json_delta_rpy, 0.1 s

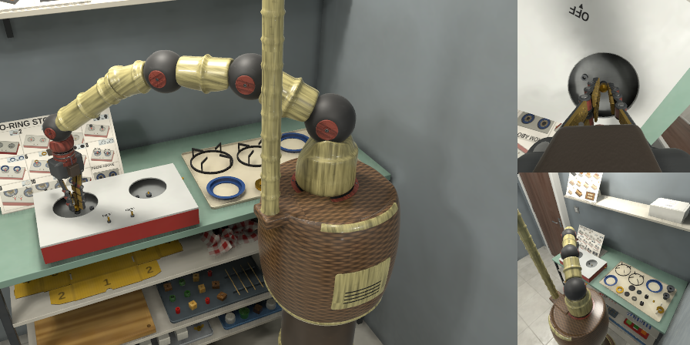R 513 635 82, -1 0 -100, -45 89 0, 16. Base. Camera -942 639 1079, 76 -34 -55, -40 -92 1

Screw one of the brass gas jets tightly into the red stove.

{"arm": {"position": {"x": 0.3, "y": -0.5, "z": -0.4}, "rotation": {"roll": -0.2, "pitch": -0.1, "yaw": -1.7}, "grip": 0.06}}
